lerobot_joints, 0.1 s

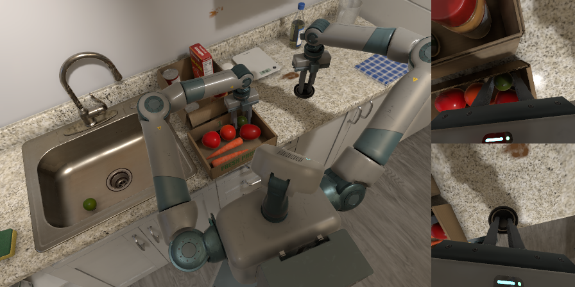R joints -25 132 30 105 126 -79 47, 525 -397 277, 0 0 -100, -26 -97 0, 22. L joints 111 0 -99 87 -69 83 -97, 544 -121 173, 0 0 -100, -1 -100 0, 50. Torso joints 566. Base. Camera -182 187 1113, 57 -14 -81, -35 -93 -8
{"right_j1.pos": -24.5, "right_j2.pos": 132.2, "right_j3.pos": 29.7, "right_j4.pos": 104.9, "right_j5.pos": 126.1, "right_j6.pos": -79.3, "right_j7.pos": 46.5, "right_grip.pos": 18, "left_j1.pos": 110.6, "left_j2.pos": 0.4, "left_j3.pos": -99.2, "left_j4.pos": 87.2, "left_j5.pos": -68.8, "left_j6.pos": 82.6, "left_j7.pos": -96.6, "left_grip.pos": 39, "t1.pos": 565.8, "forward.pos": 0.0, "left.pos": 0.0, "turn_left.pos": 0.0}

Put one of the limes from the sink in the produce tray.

{"right_j1.pos": -24.5, "right_j2.pos": 132.2, "right_j3.pos": 29.7, "right_j4.pos": 104.9, "right_j5.pos": 126.1, "right_j6.pos": -79.3, "right_j7.pos": 46.5, "right_grip.pos": 0, "left_j1.pos": 110.6, "left_j2.pos": 0.3, "left_j3.pos": -99.3, "left_j4.pos": 87.2, "left_j5.pos": -68.8, "left_j6.pos": 82.6, "left_j7.pos": -96.7, "left_grip.pos": 51, "t1.pos": 565.8, "forward.pos": 0.0, "left.pos": 0.0, "turn_left.pos": 0.0}
